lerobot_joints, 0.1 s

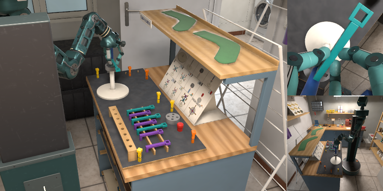R joints 46 35 96 -32 -96 -147, 383 -408 224, -2 -9 -100, 4 100 -9, 13, tips 0 -17 153, 12 7 151, -11 7 152. Torso joints 786. Base. Camera -940 -52 834, 80 -32 -51, -36 -93 1
{"j1.pos": 45.7, "j2.pos": 35.1, "j3.pos": 96.0, "j4.pos": -31.8, "j5.pos": -96.3, "j6.pos": -147.4, "grip.pos": 9, "thumb_x.pos": 0.0, "thumb_y.pos": -17.4, "thumb_z.pos": 153.1, "index_x.pos": 12.3, "index_y.pos": 7.1, "index_z.pos": 151.4, "middle_x.pos": -11.5, "middle_y.pos": 6.6, "middle_z.pos": 152.1, "t1.pos": 786.4, "forward.pos": 0.0, "left.pos": 0.0, "turn_left.pos": 0.0}

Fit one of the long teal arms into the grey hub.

{"j1.pos": 45.7, "j2.pos": 34.8, "j3.pos": 95.7, "j4.pos": -31.7, "j5.pos": -95.6, "j6.pos": -147.4, "grip.pos": 0, "thumb_x.pos": 0.0, "thumb_y.pos": -8.6, "thumb_z.pos": 149.3, "index_x.pos": 11.1, "index_y.pos": 2.0, "index_z.pos": 149.8, "middle_x.pos": -9.4, "middle_y.pos": 1.6, "middle_z.pos": 150.3, "t1.pos": 786.5, "forward.pos": 0.2, "left.pos": 0.0, "turn_left.pos": 0.0}
